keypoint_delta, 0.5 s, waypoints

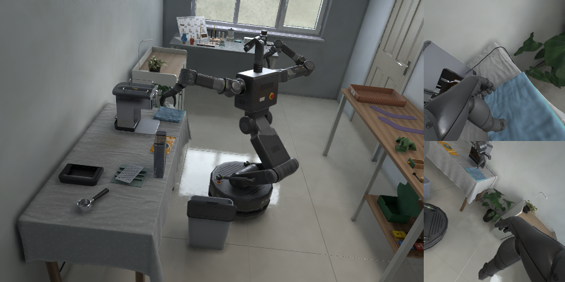R 501 843 2564, 0 100 0, -99 0 -11, 96, tips 15 -12 123, 21 106 124, 4 106 125, -13 107 122, -28 104 102. L -214 1044 2132, 0 100 0, 100 0 -5, 70, tips 15 -4 124, 21 -89 125, 4 -89 125, -12 -90 122, -27 -90 109. Base. Camera 1887, 5 53 85, 100 -10 0

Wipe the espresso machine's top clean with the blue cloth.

Rt500500500i500500500 L500561484504501500495501500t500500500i500500500m500500500r500500500l500498499 B500500500
